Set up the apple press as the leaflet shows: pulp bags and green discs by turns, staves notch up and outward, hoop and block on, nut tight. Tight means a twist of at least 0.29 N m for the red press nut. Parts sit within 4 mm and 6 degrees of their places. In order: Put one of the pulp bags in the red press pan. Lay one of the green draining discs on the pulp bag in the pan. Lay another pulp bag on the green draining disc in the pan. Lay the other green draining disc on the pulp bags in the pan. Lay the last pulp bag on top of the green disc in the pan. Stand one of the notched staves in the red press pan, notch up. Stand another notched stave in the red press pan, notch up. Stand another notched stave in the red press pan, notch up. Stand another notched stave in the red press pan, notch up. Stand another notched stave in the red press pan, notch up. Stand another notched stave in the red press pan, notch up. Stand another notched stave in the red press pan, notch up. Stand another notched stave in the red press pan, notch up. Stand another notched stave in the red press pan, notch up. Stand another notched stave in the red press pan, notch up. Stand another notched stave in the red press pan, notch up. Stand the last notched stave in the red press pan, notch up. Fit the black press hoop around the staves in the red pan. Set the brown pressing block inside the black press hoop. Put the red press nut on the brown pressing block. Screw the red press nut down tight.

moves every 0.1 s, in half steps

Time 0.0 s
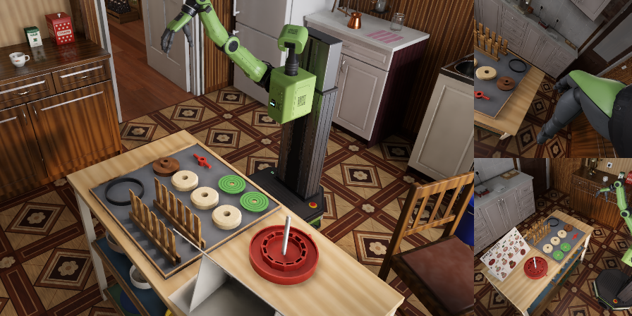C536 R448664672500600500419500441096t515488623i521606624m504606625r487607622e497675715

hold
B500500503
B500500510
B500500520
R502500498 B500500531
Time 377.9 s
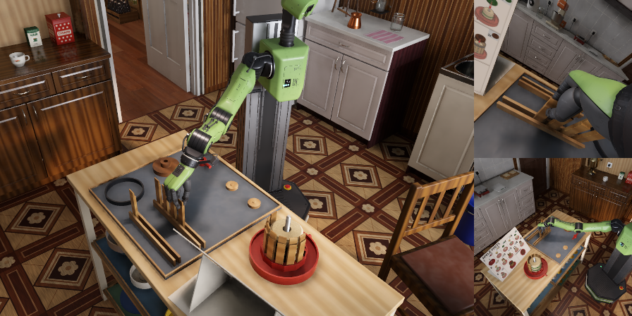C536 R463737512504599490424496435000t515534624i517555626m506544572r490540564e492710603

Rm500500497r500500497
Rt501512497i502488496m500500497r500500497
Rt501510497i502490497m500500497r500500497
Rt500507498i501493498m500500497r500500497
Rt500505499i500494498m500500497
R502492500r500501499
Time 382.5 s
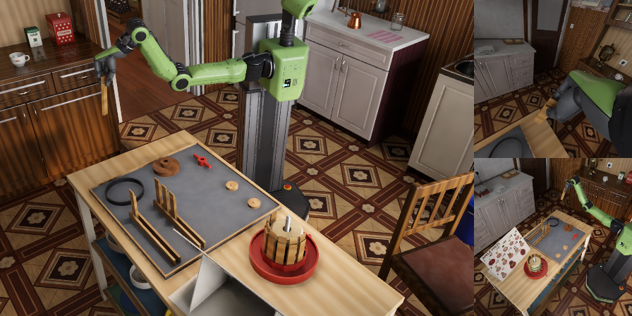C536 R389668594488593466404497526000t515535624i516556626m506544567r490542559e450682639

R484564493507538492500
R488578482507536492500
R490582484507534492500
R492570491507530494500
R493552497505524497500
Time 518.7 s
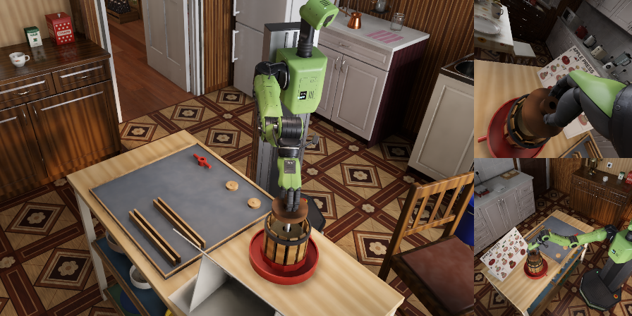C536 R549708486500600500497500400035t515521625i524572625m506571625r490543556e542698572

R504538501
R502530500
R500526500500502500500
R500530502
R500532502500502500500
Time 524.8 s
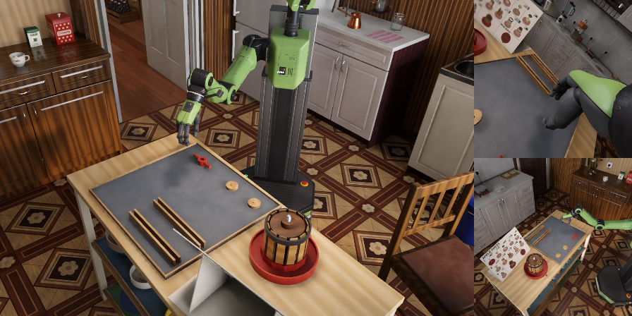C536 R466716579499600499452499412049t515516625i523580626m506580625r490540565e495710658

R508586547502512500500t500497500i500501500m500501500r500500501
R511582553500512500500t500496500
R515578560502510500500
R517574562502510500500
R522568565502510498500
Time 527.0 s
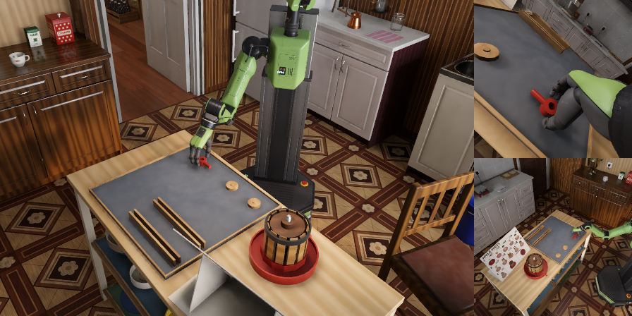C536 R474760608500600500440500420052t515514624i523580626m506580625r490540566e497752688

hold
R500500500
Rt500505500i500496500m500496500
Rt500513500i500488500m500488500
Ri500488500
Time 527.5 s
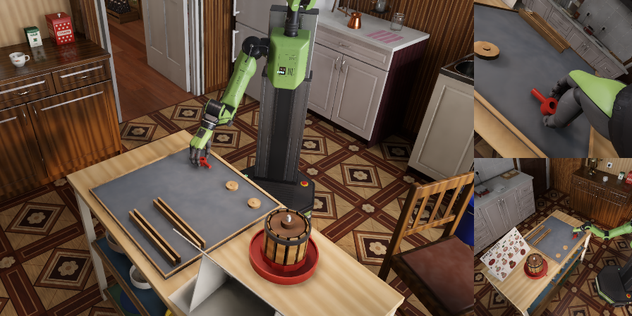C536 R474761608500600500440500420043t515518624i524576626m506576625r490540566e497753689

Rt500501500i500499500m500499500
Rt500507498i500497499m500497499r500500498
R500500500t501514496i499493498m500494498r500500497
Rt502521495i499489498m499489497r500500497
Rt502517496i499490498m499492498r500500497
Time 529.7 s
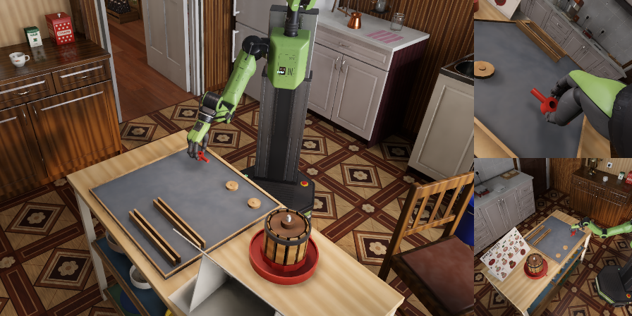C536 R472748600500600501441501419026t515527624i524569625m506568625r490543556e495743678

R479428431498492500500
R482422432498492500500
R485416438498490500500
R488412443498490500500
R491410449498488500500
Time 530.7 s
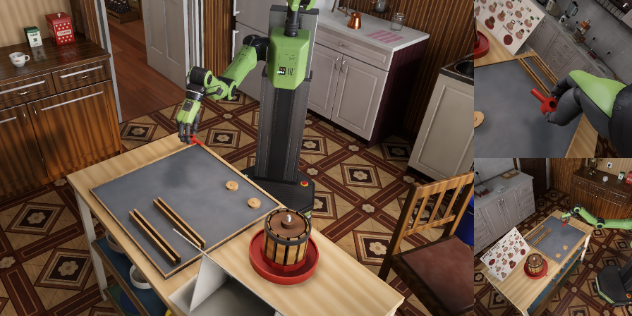C536 R467711575501600500455501411026t515527624i524569625m506568625r490543556e495701656

hold
B501500501
B507500508
B519500520
R505500493 B533501530
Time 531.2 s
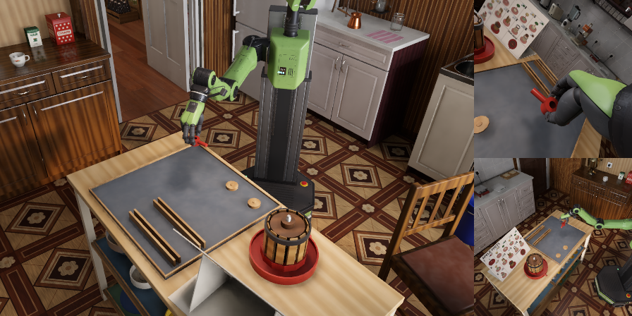C536 R473710569501600499459500409026t515527624i524569625m506567625r490543556e499701649

B545501536
R501504494 B554501545
B561502555
B564502561
B564502562
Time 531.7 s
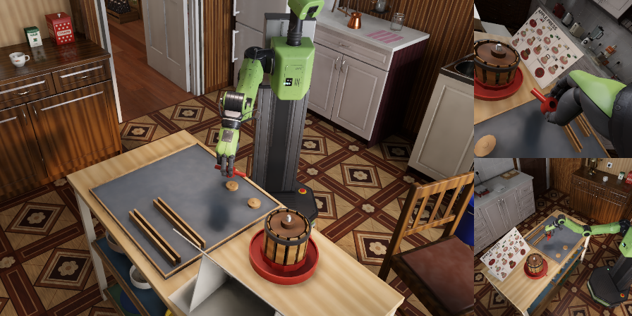C536 R503711528501600500475500403026t515527624i524569625m506567625r490543556e517701608

B561502560
B554501555
B544500546
Rt503517495i497489497m501494498 B532500534
B519499522
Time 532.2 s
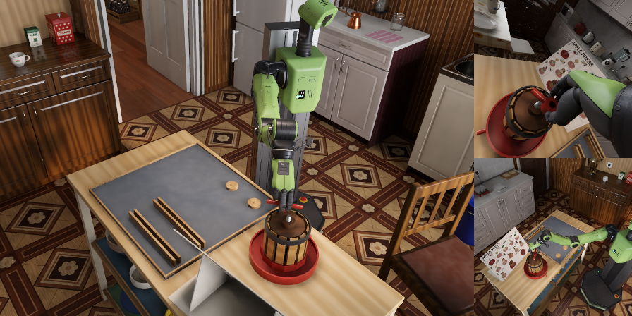C536 R548712488500600501495501400026t515527624i524569625m506568625r490543556e540701574

R497494507
R495494505
hold
hold
R504500499
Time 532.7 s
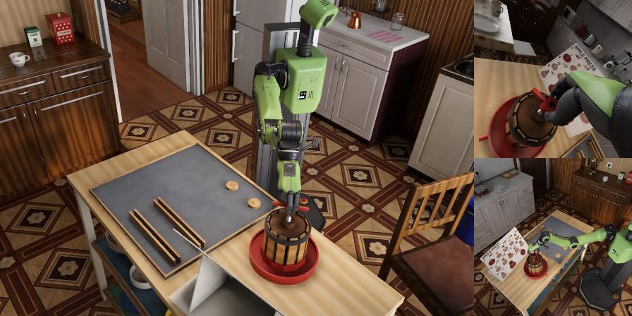C536 R549711487501600500496500400027t516527624i523569625m507567625r490543556e542701572

hold
hold
hold
hold
hold
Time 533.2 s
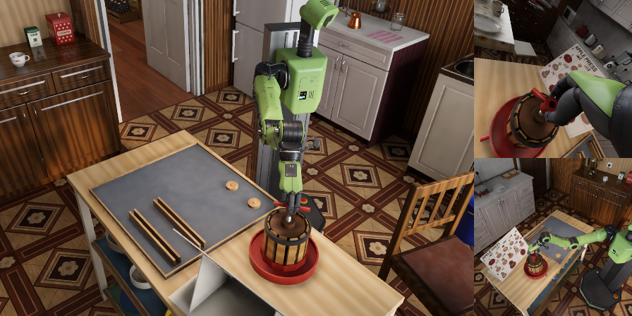C536 R551711487500600500497500400027t516527624i523569625m507567625r490543556e542702572

B500500500
hold
hold
Rt501518494i499489497
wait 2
R498510500500502500500
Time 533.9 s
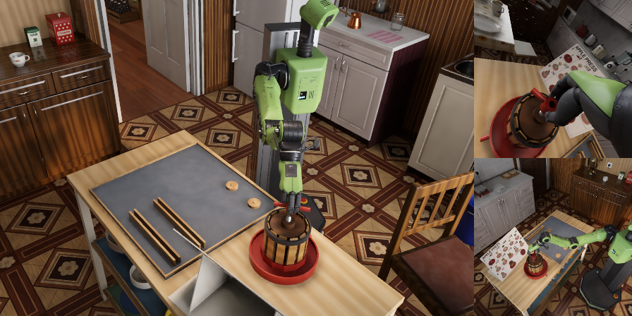C536 R551711487500600500497500400027t515527624i523569625m507568625r490543556e542702572

R494526499498504500500
R494532499
R496524499500502500500
R500514500
R500512502t501516496i499490498m500495499
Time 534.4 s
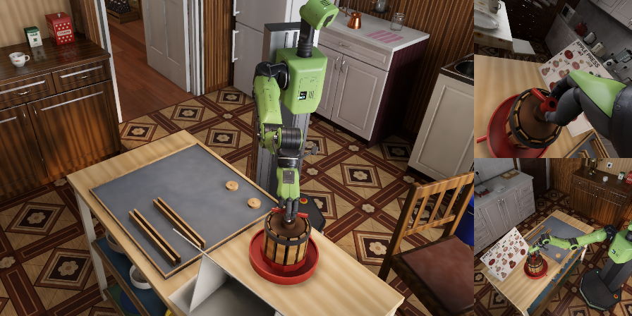C536 R549717486500600500495500400026t515527624i523569625m507568625r490543556e541706573

R500508502t500507498i500496499m500498499
Rt501500500i500501500m500500499
Rt501498500i500502500m500502500
Rt500497500i499503500m500503500
Rt500496500i500504500m500504500
Rt500492500i500506500m500507500r500499503
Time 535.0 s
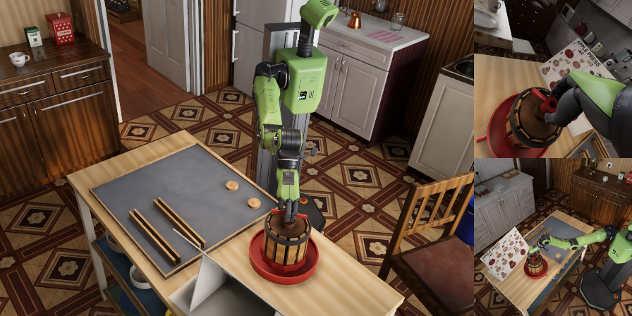C536 R549718486500600500495500400034t515524624i523573625m507571625r490543556e541707573

Ri500504500r500499505
Rt500495501i500502500r500499506
Rr500499506
Rr500499505
R500490500m500500501
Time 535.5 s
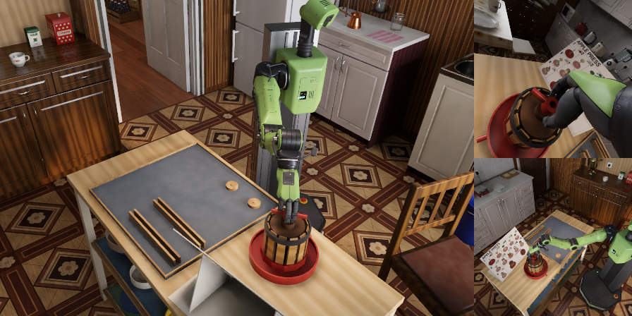C536 R549719486500600500495500400046t515516625i523577625m507577625r490541564e541707573

R500474500r500499502
R500464500500498500500
R500466502
R500474500500498500500
R500482500
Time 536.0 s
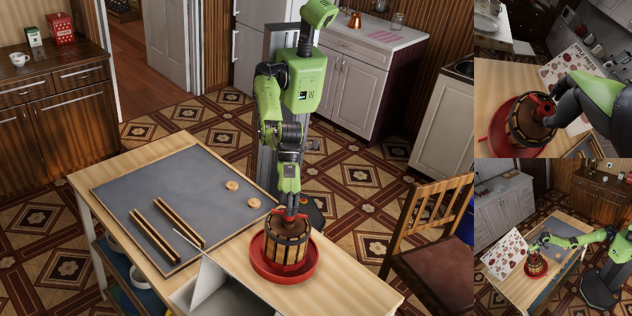C536 R549711487500600500496500400046t515517625i523577625m507577626r490540566e542702572

R500490500
hold
hold
hold
R499500494t500506500i500495500m500494500
R498500490
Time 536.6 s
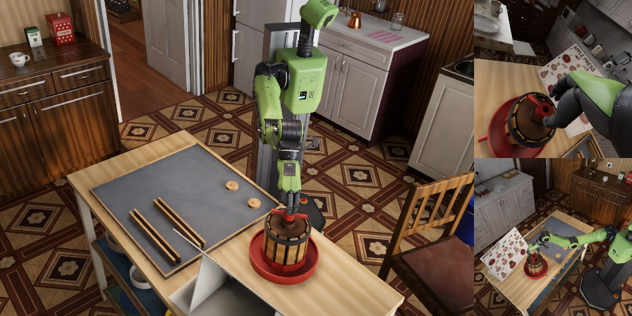C536 R549710486500600500496500400044t515518625i523576625m507576626r490540566e542701572

R496500489i500495500m500494500
R496500489t500505500i500495500m500494500
R496500489500498500500t500505500i500495500m500494500
R496498489t500505500i500495500m500494500
R496500489t500505500i500495500m500494500
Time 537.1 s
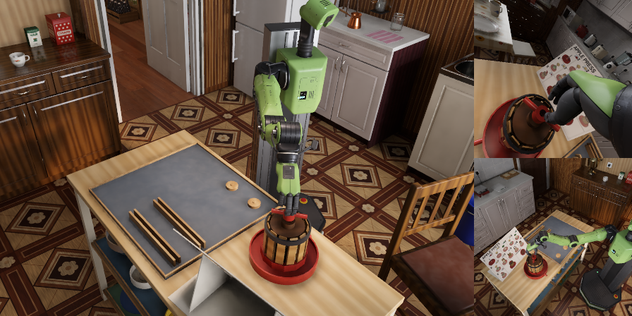C536 R548710483500600500497500400027t515525625i523568625m507567626r490540566e541696571

R496500489t500505500i500495500m500494500
R494502491t500505500i500495500m500494500
R494502491498498500500t500506500i500495500m500494500
R496500491t500506500i500495500
R496500491t500505500i500495500
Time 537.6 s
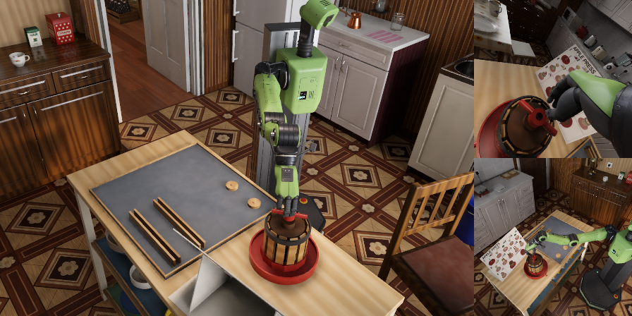C536 R547711480500600500498500400010t515534625i523560626m507557626r490540566e541693571

R496500491t500506498i500497499m499497498
R496502493t500502500i500498500m500500499
R496500493500498500500m500501500
R494502493
R494502493
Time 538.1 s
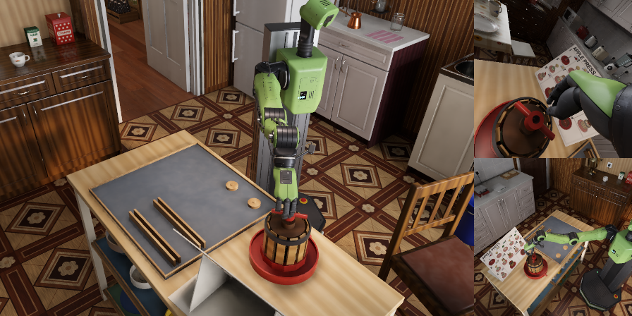C536 R546711478500600500499500400004t515538625i523557626m506556625r490540566e541688571

R497502495
R497500495
R497502495500498500500
R497502495
R497502495
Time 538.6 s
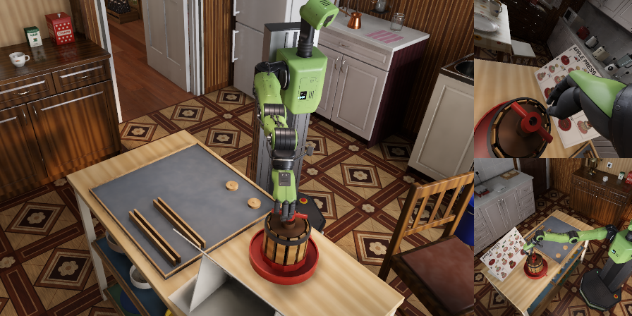C536 R545711477500600500500500400004t515538625i523556626m506556625r490540566e540684571

R497502496
R497504496
R496514499500502500500
R492526502500504500500
R491534504500506500500
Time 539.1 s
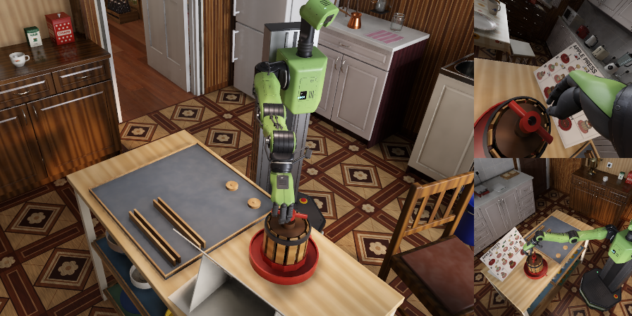C536 R543714476500600500498500400004t515538625i523556626m506556625r490540566e539686571

R489532508500508500500
R485520517500510500500
R479508529500512500500
R480502539500512500500
R485500546500512500500
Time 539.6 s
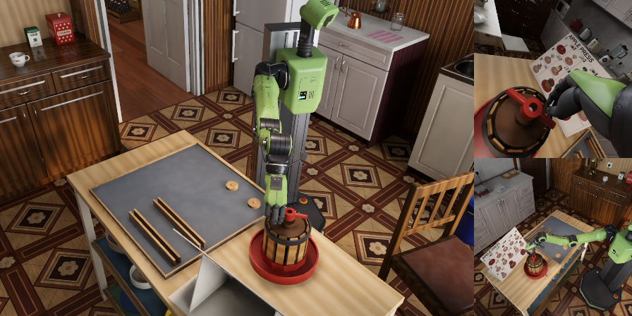C536 R539719482500600499489499401004t515538625i523556626m506556625r490540566e537702572

R499500553502508500500
R515502560502504500500t500498500
R541502561502496500500
R566502552502488500500t500497500
R584500519500478500500t500497500
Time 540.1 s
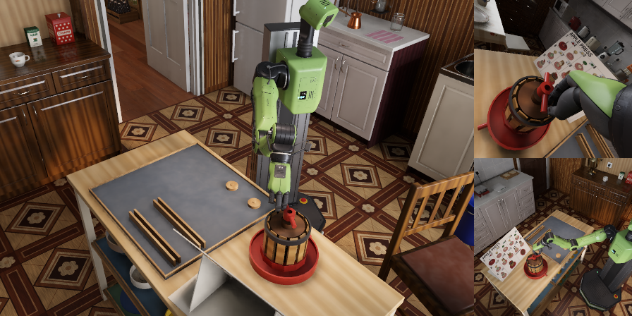C536 R545719496500600500488500401004t515538624i523556625m506556625r490540566e538717576

R590500483500474500500t500499500
R577502455502478500500
R552508436502484500500t500501500m501510504
R523506434502490500500
R504502442m500506502
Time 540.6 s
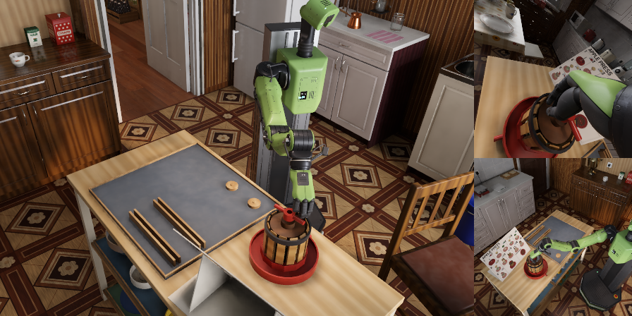C536 R561720486500600501505501400004t515537624i523556626m506556625r490540566e547706573

R490496451
R481496457
R472498463498500500500m500502501
R467500470m500501501
R461500480498502500500
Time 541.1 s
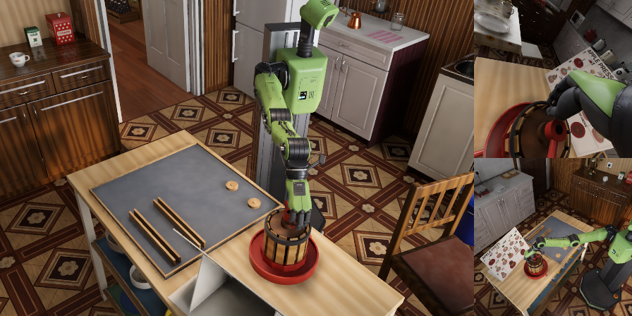C536 R555720476500600501505501400005t515537624i523556626m506559626r490540566e545687571

R456498487m500499500
R448500496500502500500
R445498509506502501500m500498499
R445500532516500501500
R449502549527496503500
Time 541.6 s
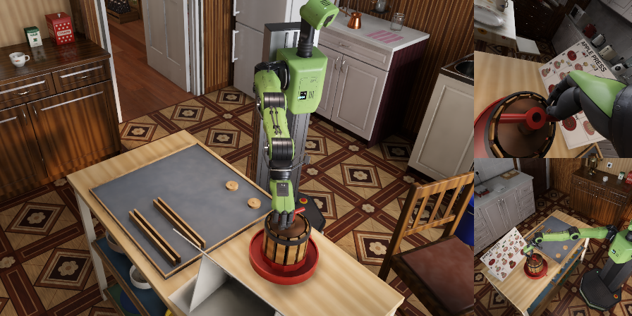C536 R543720478499600506504506400003t516539624i523556626m506557626r490540566e538672572

R469502558531492504500t498497501
R491502557532488506500t498497501m500499500
R518500556530484506500
R535502552527480504500t499497501
R543500540520474506500t500498501
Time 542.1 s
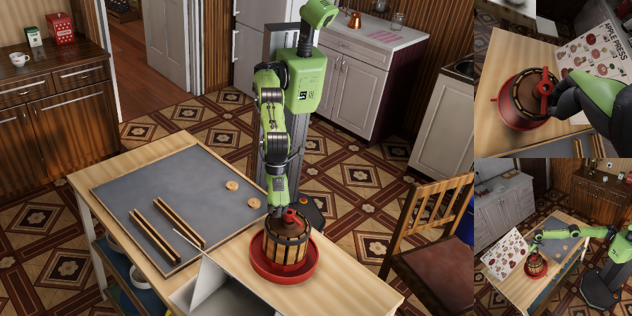C536 R541720492493595531514532406004t514537625i523556625m506556626r490540566e538669573

R548500527512472508500t501499500i501500500
R562502512505484503500t501501500
R575506499500500498500t501501499i502504501
R586510480491508496500m501509503
R577514459481510496500i500501500m501515505
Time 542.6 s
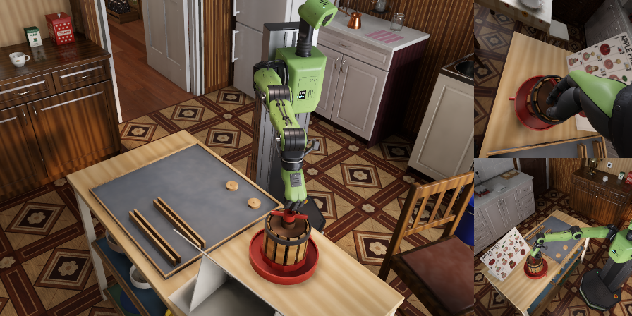C536 R555718495490594531521533408001t515536625i524557626m506548622r490540566e545669573

R543514444474510493500m502514505
R511500443469512490500m501505502
R485496446467514490500
R470496443470514492500
R453502449476514495500m500499500
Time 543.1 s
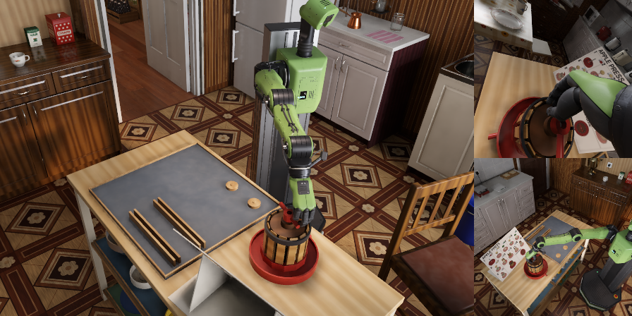C536 R559720481498599510513510401006t515537624i524557625m507559626r490540566e546672572

R439504462485514497500
R430500486496512499500
R431500512506506501500m499499499
R440500535519500502500m499498499
R453500551527496504500
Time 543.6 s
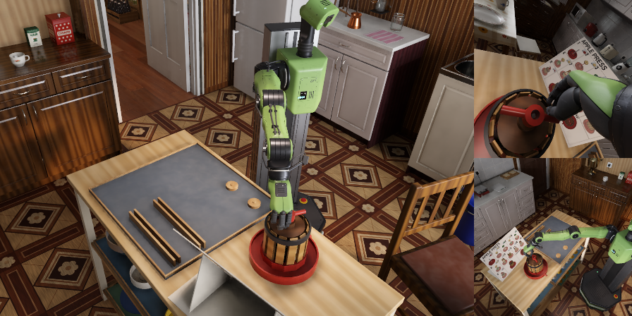C536 R543720477500600505504505400004t516538624i524557625m506557626r490540566e538671572

R475502556532492506500t498498501
R500502557532488506500
R526500556529482504500
R542500553527478504500
R545500538518474507500t501498501
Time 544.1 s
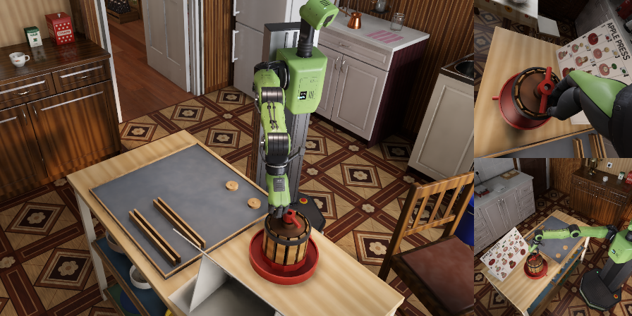C536 R541720492493595530514531406004t514538624i523557625m506556625r490540566e538669573

R552502524509472506500t501500500i501500500
R563504507503486504500
R569508500502502500500i501503501
R556512496502506498500m501511505
R529516494m502515506
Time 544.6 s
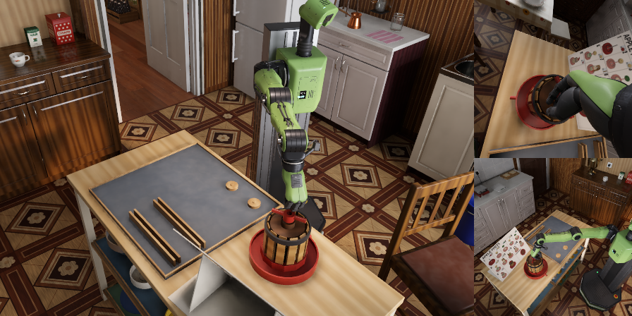C536 R554719496489593534521536409000t515537625i524556625m505547621r490540566e545670573

R504514497502500500500m502515506
R490508500m502512504
R492498502m501506502
R498498498498502498500m500504501
R517500476487506497500m499500500
